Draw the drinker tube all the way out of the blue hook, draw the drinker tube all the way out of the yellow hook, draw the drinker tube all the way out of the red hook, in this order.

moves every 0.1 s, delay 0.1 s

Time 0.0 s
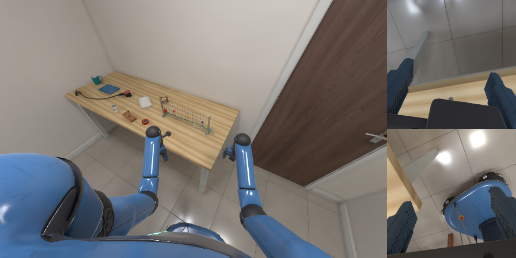C548 R559689348500600502576502435094e556650269 L447689362500600504438497578094e449654283

hold
B502500497
B508499488
B515498476
B521497466
B526496458
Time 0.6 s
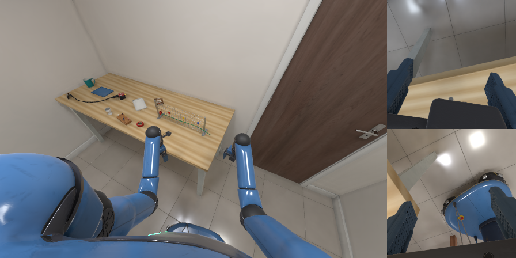C547 R559688349500600503576502435094e557650271 L448689363501600505438497578094e450655285

B529495453
B530495452
B528495454
B524496459
B520497467
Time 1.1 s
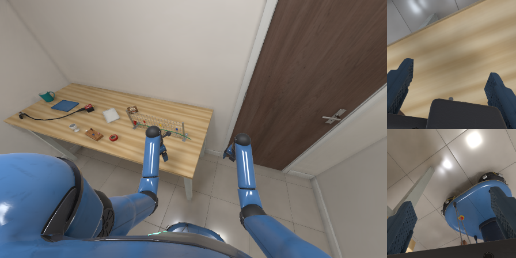C548 R558689348500600502576502435094e555649269 L447689362500600504438497578094e448654283

B514498477
B507499488
hold
hold
hold
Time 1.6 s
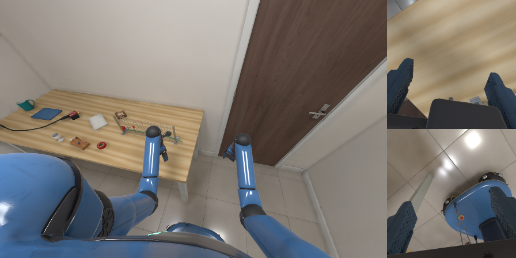C548 R559689348500600502576502435094e556649269 L447689362500600504438497578094e449654283

hold
L501500501
hold
hold
hold
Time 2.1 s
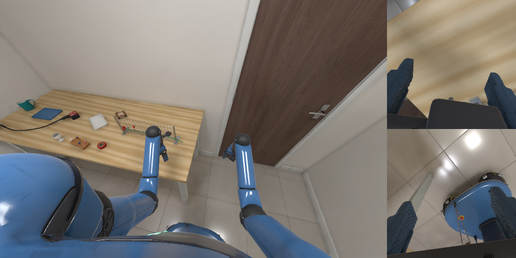C548 R558689348500600502576502435094e555649269 L447689362500600504438497578094e448654283

hold
L503500503501503501497
L507501508503507501491
L512502512505511502500
L515502515506514503487
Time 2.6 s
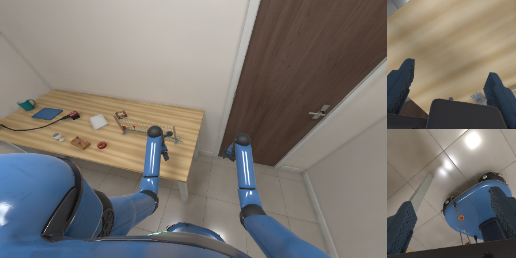C548 R559689348500600502576502435094e556649270 L449689365500600507444494582085e449654284

L516501517506515504500
L517500517506515505493
L518500517506515505500
L518501517505515505493
L518501518505515505500
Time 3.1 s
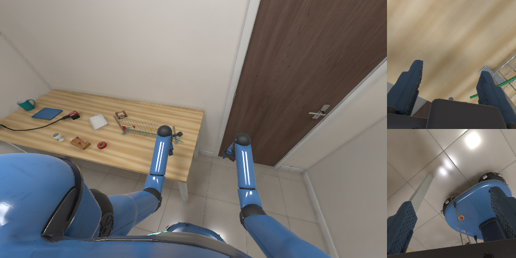C548 R559689348500600502576502435094e556649270 L459690374495598519471480594065e453654286

L518500519506515505492
L519501519506515505500
L519502519505514506494
L520504521505514507500
L520505522505514507500
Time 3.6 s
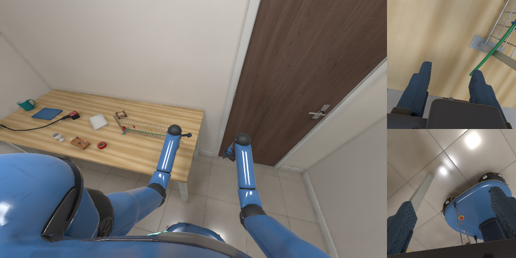C548 R559689348500600502576502435094e556649270 L471691386490594531504469595050e458651291

L518507521504513506500
L516508519504510505500
L512507516503507504500
L508506511502504502500
L504503506501502501500
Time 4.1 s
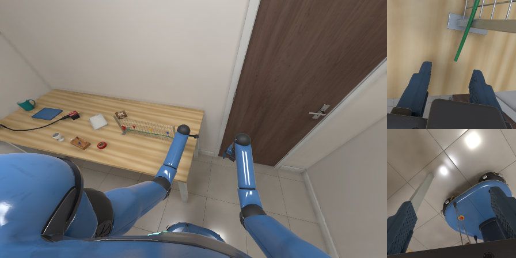C548 R559689348500600502576502435094e555649269 L478695396488591539523465591050e462648297

hold
hold
hold
L496510505500500499494
L493520511500500499484
L492524514
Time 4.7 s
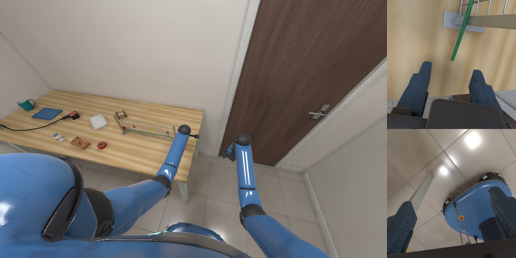C548 R559689348500600502576502435094e556649270 L478698397488591539524465590050e462648298

L493524514500500500482
L495522511
L496517508501500500496
L497511505
L499507503
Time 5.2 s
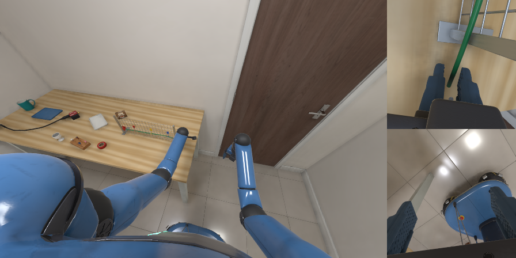C548 R559689348500600502576502435094e556649269 L475710404488591539524465590020e462644304

hold
hold
L500499500500500500480
L500500500
hold
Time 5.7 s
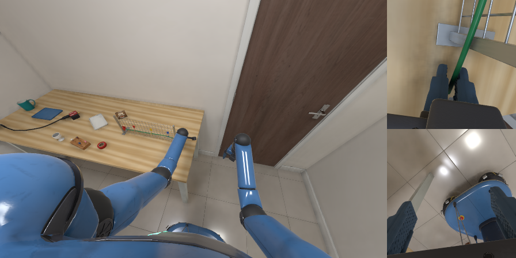C548 R559689348500600502576502435094e556649269 L474712405488591539524464590006e462643306

hold
hold
L500500500
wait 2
L500492498500500499500
L499482496
L498473494500501497500
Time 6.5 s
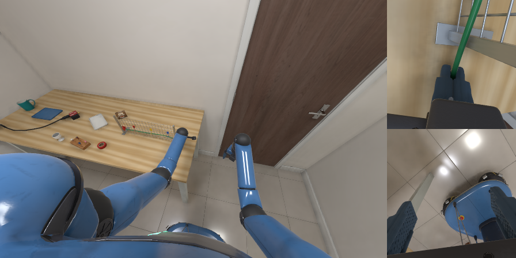C548 R559689348500600502576502435094e556649269 L474710404489591539524464590005e462643305

L497465492500502496500
L495456491500502496500
L493451491500503495500
L490450492501503494500
L488449493502504493500
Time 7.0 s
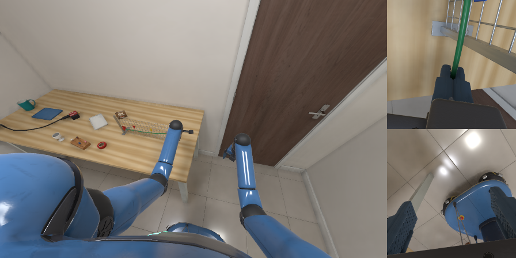C548 R559689348500600502576502435094e556649270 L472687400499591541524461589005e458647299

L486450494503504493500
L484451493504505493500
L481452491505505493500
L478454489506505494500
L475457486506506495500
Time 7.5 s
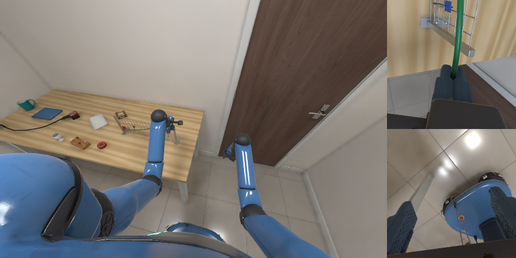C548 R559689348500600502576502435094e556649269 L461657395516586548527449582005e450648298

L473459483506506496500
L471463480507507497500
L470469476508508498500
L474485468506510501500
L480503462503510505500
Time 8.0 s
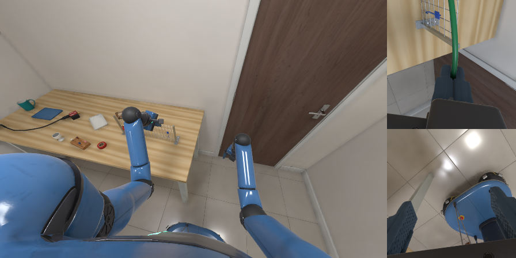C548 R559689348500600502576502435094e556649269 L447640384527579556534438571005e443649296

L492522462500509507500
L504537466497509507500
L509545471495507506500
L510548476494506505500
L510550481493506504500
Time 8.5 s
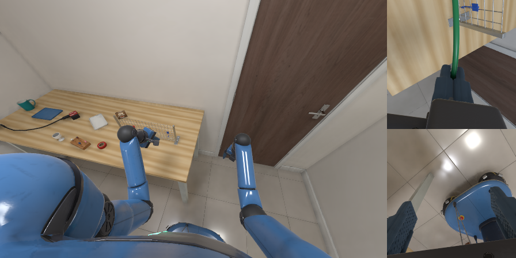C548 R559689348500600502576502435094e555649270 L446660364526584547553447566005e446657273

L510551485493505504500
L509551489493504504500
L509552492492504504500
L508552495493504503500
L506551497495504503500
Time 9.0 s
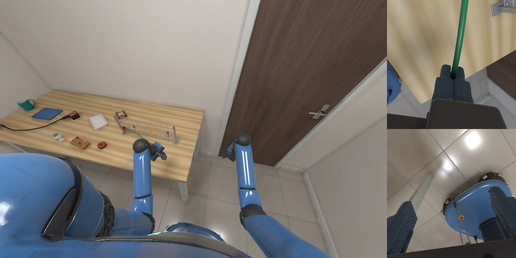C548 R559689348500600502576502435094e556649270 L451686359523591534562459567005e448658265

L502547498496503503500
L499542499497502502500
L498534500498502502500
L498527500
L498520500499501501500
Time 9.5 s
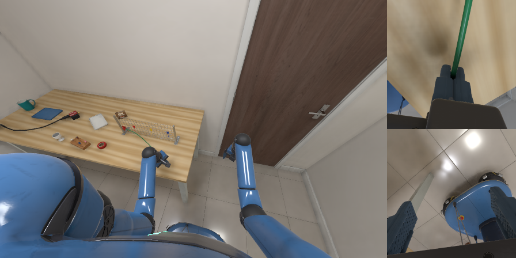C548 R559689348500600502576502435094e556650269 L452710358521594526567466566005e449658263

L498514500
L499508501
L499505501
hold
hold
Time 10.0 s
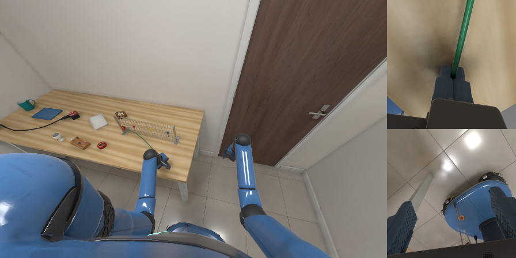C548 R559689348500600502576502435094e556649269 L451716358521594525568467566005e449658264

hold
L500500499
L500500499500500500521
hold
hold
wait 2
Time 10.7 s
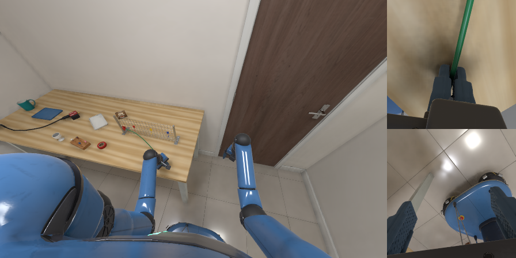C548 R559689348500600502576502435094e556649269 L451716358521594526568467566015e449658264

hold
L500499500500500500514
L499493499
L498485498500500500526
L497475496
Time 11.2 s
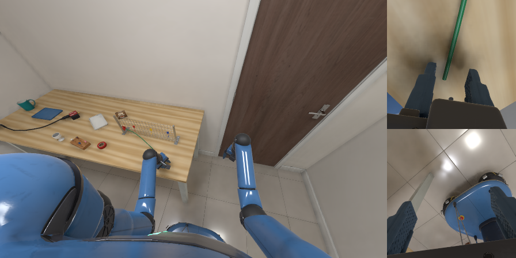C548 R559689348500600502576502435094e556649269 L451714358521594525568467566047e449658264

L496467494500500500540
L495461493
L495459493
L495464494
L496472496
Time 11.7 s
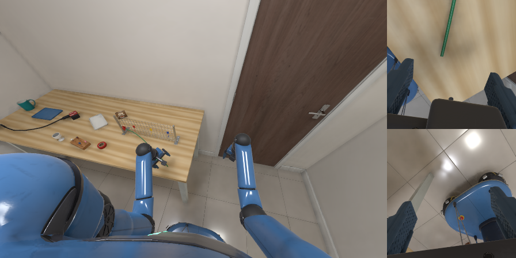C548 R559689348500600502576502435094e556649270 L448692355520594526568467566094e448658263

L498481497
L499489498
hold
L500498500
hold
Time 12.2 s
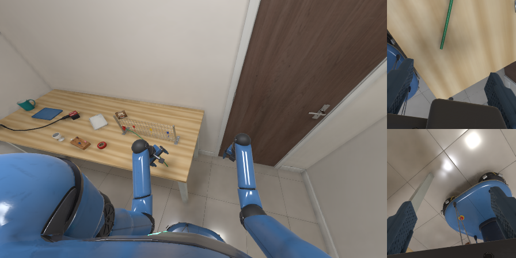C548 R559689348500600502576502435094e556649269 L447687353521594526568467566094e448658264

hold
hold
hold
hold
L500500500
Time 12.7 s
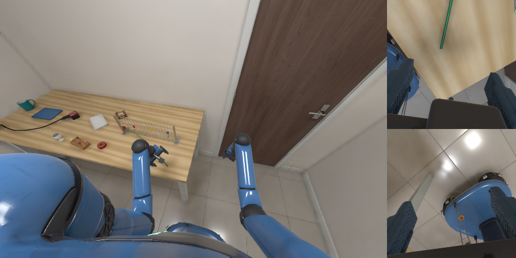C548 R559689348500600502576502435094e556649269 L447687354521594526568467566094e448658264

hold
hold
hold
hold
hold
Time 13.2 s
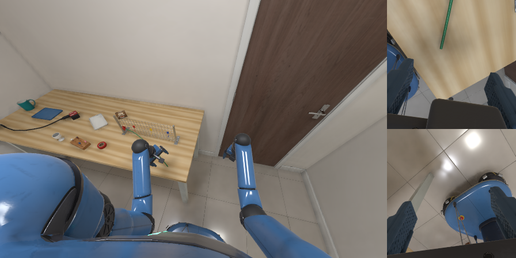C548 R559689348500600502576502435094e556649269 L447687354521594526568467566094e448658264

done
